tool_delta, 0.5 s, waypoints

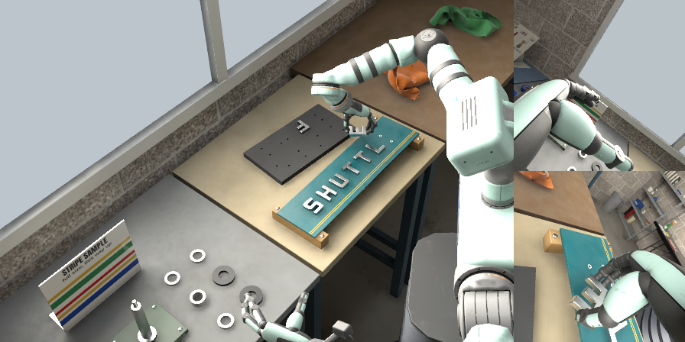R 214 1209 1322, -1 100 0, 100 1 -3, 43, tips 13 11 104, 18 66 105, 3 66 105. L -29 921 580, -4 16 99, 100 3 3, 81, tips 13 10 103, 18 -89 104, 3 -89 105. Base. Camera 1292, -5 72 70, 100 7 0

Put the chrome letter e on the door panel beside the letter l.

R505581511499500578485t501518497i500490498m500492498 L500500500 B500500500
